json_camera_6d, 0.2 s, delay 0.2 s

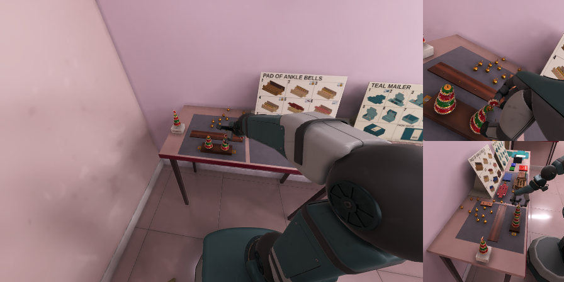R 74 -10 695, -28 63 73, 21 -70 68, 9, tips 17 30 107, 18 64 108, 6 43 74. Base. Camera 579, 0 -70 -71
{"arm": {"position": [0.074, -0.010, 0.695], "rotation": [-0.935, -0.349, -0.064, 0.213, -0.697, 0.685], "gripper": 0.009, "thumb": [0.017, 0.030, 0.107], "index": [0.018, 0.064, 0.108], "middle": [0.006, 0.043, 0.074]}, "base": [0.000, 0.000, 0.000]}

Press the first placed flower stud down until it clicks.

{"arm": {"position": [0.072, -0.012, 0.696], "rotation": [-0.935, -0.349, -0.067, 0.211, -0.697, 0.686], "gripper": 0.000, "thumb": [0.017, 0.035, 0.107], "index": [0.018, 0.056, 0.108], "middle": [0.006, 0.043, 0.074]}, "base": [0.000, 0.000, 0.000]}
